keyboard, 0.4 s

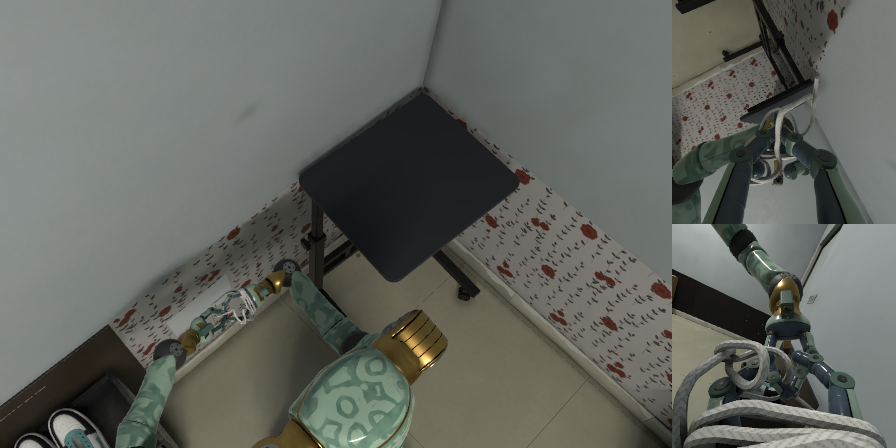R -190 1393 504, -74 -14 -66, -52 -50 70, 13, tips 0 -13 96, 0 11 96. L -203 1410 515, 52 46 72, -52 -50 70, 0, tips 0 0 97, 0 -5 99. Camera 2291, 3 88 47, 100 -4 0

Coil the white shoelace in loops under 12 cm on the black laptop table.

R> x4 thumb 0 3 -1 index 0 -3 0 L> d3 f1 w3 i1
